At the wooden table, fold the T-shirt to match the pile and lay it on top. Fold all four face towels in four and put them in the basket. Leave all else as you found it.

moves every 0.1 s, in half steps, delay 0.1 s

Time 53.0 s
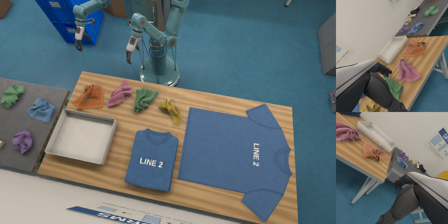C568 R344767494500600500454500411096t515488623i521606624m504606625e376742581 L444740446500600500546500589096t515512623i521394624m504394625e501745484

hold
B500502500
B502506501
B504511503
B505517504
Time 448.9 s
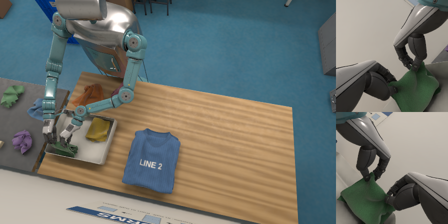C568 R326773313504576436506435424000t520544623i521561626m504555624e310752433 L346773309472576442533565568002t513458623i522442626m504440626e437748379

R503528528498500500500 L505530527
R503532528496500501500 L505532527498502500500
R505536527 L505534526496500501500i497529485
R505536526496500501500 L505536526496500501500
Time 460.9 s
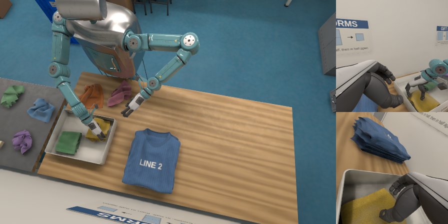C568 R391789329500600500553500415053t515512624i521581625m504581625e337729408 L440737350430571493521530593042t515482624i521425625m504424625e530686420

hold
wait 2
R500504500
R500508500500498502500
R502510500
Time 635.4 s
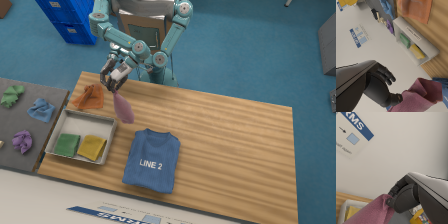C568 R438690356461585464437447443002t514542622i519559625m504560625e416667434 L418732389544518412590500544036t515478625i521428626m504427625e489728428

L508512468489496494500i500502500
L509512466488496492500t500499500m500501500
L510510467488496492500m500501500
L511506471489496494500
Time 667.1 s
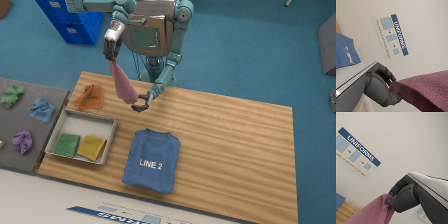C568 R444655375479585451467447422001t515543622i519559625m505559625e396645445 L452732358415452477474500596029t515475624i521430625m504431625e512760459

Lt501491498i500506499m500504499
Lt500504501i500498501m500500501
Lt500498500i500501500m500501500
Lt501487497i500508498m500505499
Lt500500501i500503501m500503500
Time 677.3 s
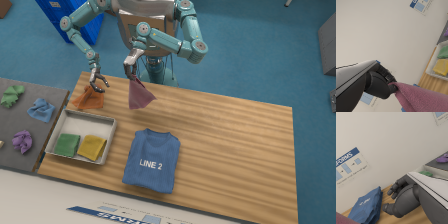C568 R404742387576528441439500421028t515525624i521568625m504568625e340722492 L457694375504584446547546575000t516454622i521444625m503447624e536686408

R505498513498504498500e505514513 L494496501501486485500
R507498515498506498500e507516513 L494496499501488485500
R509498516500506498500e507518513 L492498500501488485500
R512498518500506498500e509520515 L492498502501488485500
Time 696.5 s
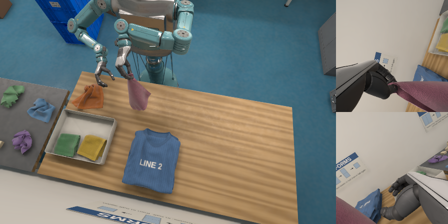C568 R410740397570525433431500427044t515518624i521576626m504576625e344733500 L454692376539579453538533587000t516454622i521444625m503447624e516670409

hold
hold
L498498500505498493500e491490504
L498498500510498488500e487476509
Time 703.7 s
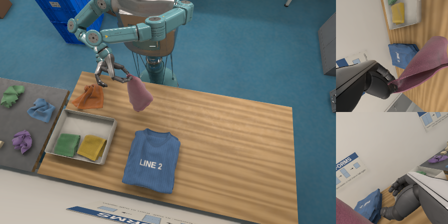C568 R410740397570525433431500427044t515518624i521576626m504576625e344733500 L454691375586550494528461588000t516454622i521444625m503447624e486663422

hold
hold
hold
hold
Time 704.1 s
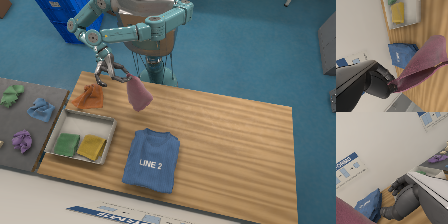C568 R410740397570525433431500427044t515518624i521576626m504576625e344733500 L454691375586550494528461588000t516454622i521444625m503447624e486663422

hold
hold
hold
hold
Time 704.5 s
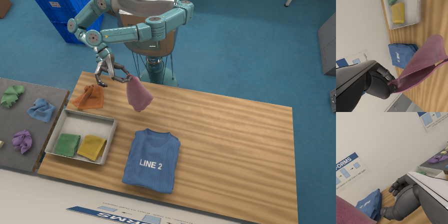C568 R410740397570525433431500427044t515518624i521576626m504576625e344733500 L454691375586550494528461588000t516454622i521444625m503447624e486663422

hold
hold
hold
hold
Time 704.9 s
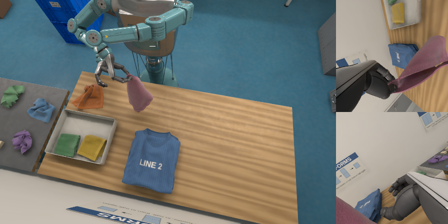C568 R410740397570525433431500427044t515518624i521576626m504576625e344733500 L454691375586550494528461588000t516454622i521444625m503447624e486663422

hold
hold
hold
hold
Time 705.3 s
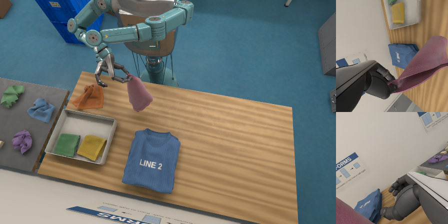C568 R410740397570525433431500427044t515518624i521576626m504576625e344733500 L454691375586550494528461588000t516454622i521444625m503447624e486663422

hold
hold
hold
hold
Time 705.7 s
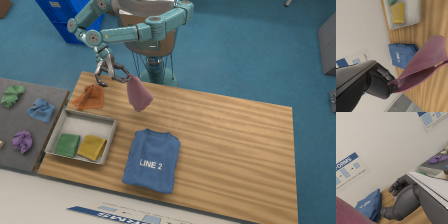C568 R410740397570525433431500427044t515518624i521576626m504576625e344733500 L454691375586550494528461588000t516454622i521444625m503447624e486663422

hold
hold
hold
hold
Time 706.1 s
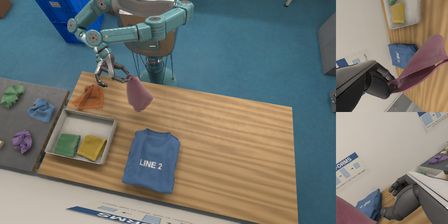C568 R410740397570525433431500427044t515518624i521576626m504576625e344733500 L454691375586550494528461588000t516454622i521444625m503447624e486663422

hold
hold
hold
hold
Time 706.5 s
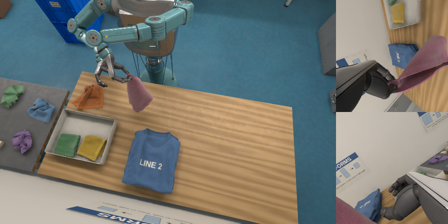C568 R410740397570525433431500427044t515518624i521576626m504576625e344733500 L454691375586550494528461588000t516454622i521444625m503447624e486663422

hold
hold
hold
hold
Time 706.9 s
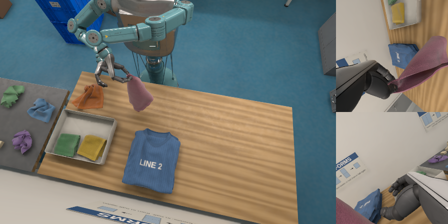C568 R410740397570525433431500427044t515518624i521576626m504576625e344733500 L454691375586550494528461588000t516454622i521444625m503447624e486663422

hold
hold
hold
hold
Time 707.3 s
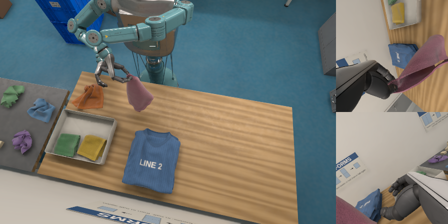C568 R410740397570525433431500427044t515518624i521576626m504576625e344733500 L454691375586550494528461588000t516454622i521444625m503447624e486663422

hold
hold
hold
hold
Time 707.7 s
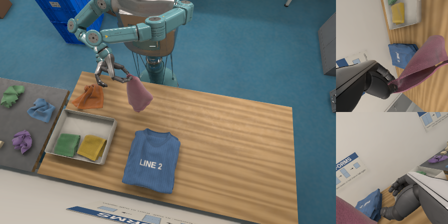C568 R410740397570525433431500427044t515518624i521576626m504576625e344733500 L454691375586550494528461588000t516454622i521444625m503447624e486663422

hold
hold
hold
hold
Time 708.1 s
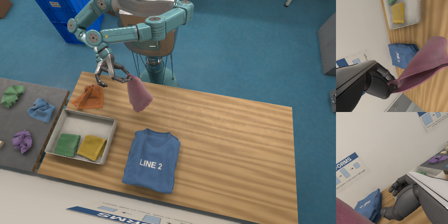C568 R410740397570525433431500427044t515518624i521576626m504576625e344733500 L454691375586550494528461588000t516454622i521444625m503447624e486663422

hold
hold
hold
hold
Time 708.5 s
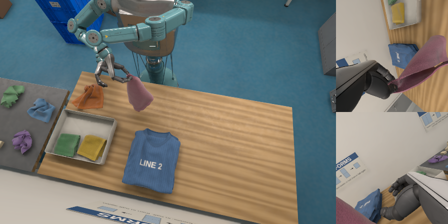C568 R410740397570525433431500427044t515518624i521576626m504576625e344733500 L454691375586550494528461588000t516454622i521444625m503447624e486663422

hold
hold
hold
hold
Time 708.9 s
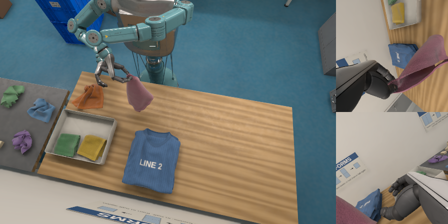C568 R410740397570525433431500427044t515518624i521576626m504576625e344733500 L454691375586550494528461588000t516454622i521444625m503447624e486663422

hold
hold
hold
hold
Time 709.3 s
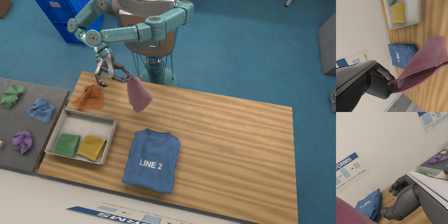C568 R410740397570525433431500427044t515518624i521576626m504576625e344733500 L454691375586550494528461588000t516454622i521444625m503447624e486663422

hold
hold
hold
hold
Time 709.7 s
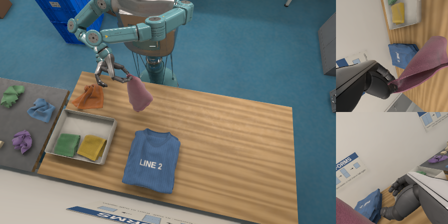C568 R410740397570525433431500427044t515518624i521576626m504576625e344733500 L454691375586550494528461588000t516454622i521444625m503447624e486663422

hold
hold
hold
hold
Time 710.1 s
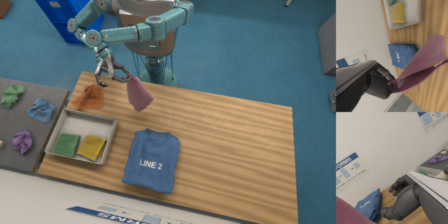C568 R410740397570525433431500427044t515518624i521576626m504576625e344733500 L454691375586550494528461588000t516454622i521444625m503447624e486663422

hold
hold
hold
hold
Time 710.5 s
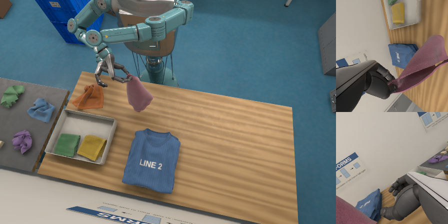C568 R410740397570525433431500427044t515518624i521576626m504576625e344733500 L454691375586550494528461588000t516454622i521444625m503447624e486663422

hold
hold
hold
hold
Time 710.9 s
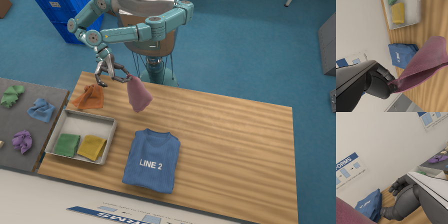C568 R410740397570525433431500427044t515518624i521576626m504576625e344733500 L454691375586550494528461588000t516454622i521444625m503447624e486663422

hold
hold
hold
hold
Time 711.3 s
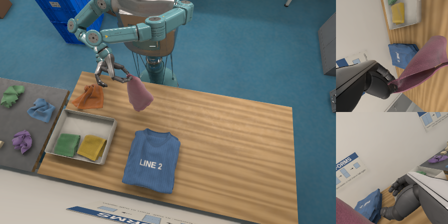C568 R410740397570525433431500427044t515518624i521576626m504576625e344733500 L454691375586550494528461588000t516454622i521444625m503447624e486663422

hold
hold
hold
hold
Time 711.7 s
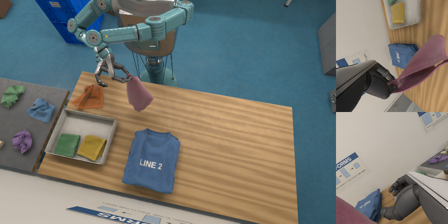C568 R410740397570525433431500427044t515518624i521576626m504576625e344733500 L454691375586550494528461588000t516454622i521444625m503447624e486663422

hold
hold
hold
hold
